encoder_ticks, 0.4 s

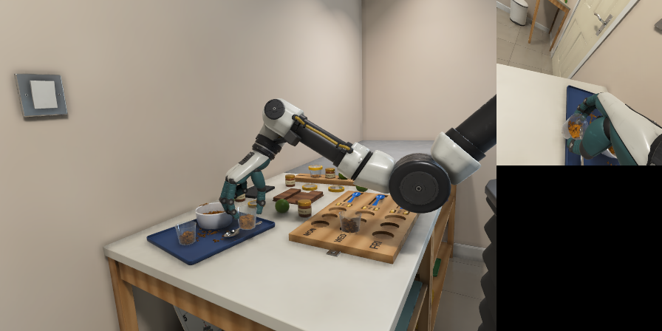R joints 40 0 85 25 -93 -37, 600 -155 79, 1 0 -100, 71 70 1, 41, tips 15 17 125, 24 73 125, 6 73 125, -10 41 59, -21 40 53. Torso joints 334. Base. Camera 262 448 316, 46 -87 -18, -89 -46 -7
2503,2048,3017,2334,984,1630,41,15,17,125,24,73,125,6,73,125,-10,41,59,-21,40,53,334,0,0,2048

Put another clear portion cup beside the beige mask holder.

2343,2197,3265,2456,939,1753,27,16,29,123,23,67,124,6,68,124,-11,42,56,-21,41,51,334,0,0,2048
